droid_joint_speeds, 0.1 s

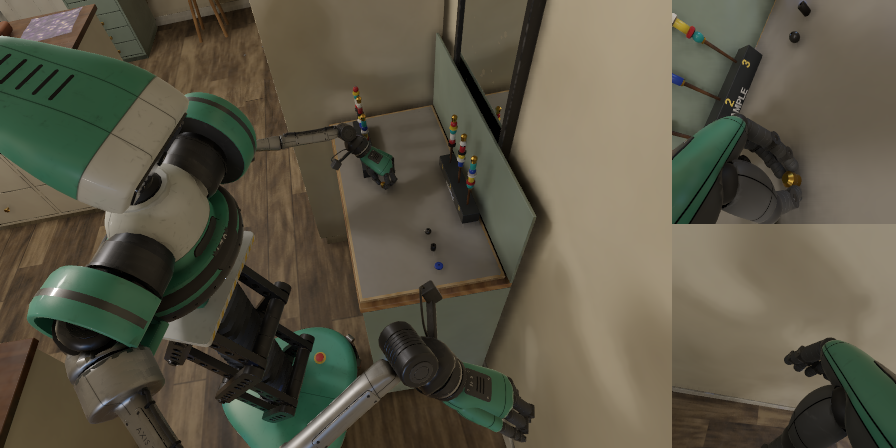R joints 70 41 -57 95 -131 83 -136, 578 -173 1158, 0 0 -100, 100 0 0, 96, tips 15 -12 123, 21 106 124, 4 106 125, -13 107 122, -28 104 102. L joints -29 34 34 87 72 -51 -65, 292 557 831, 6 16 -99, -94 33 0, 14, tips 15 -31 124, 24 -60 126, 6 -61 126, -10 -41 66, -21 -39 60. Torso joints 394. Base. Camera 505 -377 1865, -25 57 -78, 96 22 -14

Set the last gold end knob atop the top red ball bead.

[0.00, 0.00, 0.00, 0.00, 0.00, 0.00, 0.00, 0.00, 0.000, 0.000, 0.000, 0.000, 0.000, 0.000, 0.000, 0.000, 0.000, 0.000, 0.000, 0.000, 0.000, 0.000, 0.000, 0.00, 0.00, 0.00, 0.00, 0.00, 0.00, 0.00, 0.94, 0.000, -0.020, 0.001, 0.000, 0.022, 0.001, 0.000, 0.029, 0.000, 0.000, 0.000, 0.000, 0.000, 0.000, 0.000, 0.000, 0.000, 0.000, 0.00]
